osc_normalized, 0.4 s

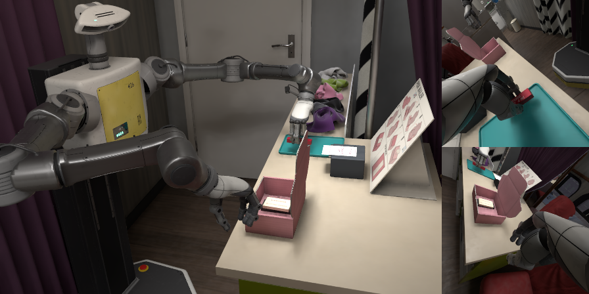R 646 -313 1020, 5 8 -100, 56 82 9, 28, tips 15 29 134, 25 72 135, 7 73 135, -11 73 131. L 585 425 906, 0 1 -100, 0 100 1, 16, tips 16 -34 134, 25 -67 135, 6 -66 135, -11 -44 64. Base. Camera 995 -1055 1581, -41 81 -41, 91 42 -7

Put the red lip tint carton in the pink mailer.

[0.000, 0.000, 0.000, 0.000, 0.000, 0.000, 0.47, 0.000, 0.000, 0.000, 0.000, 0.000, 0.000, 0.000, 0.000, 0.000, 0.000, 0.000, 0.000, 0.023, -0.206, 0.408, -0.011, -0.009, 0.014, 0.98, 0.000, 0.000, 0.000, 0.000, 0.000, 0.000, 0.000, 0.000, 0.000, 0.000, -0.008, -0.022, 0.000, 0.000, 0.000]
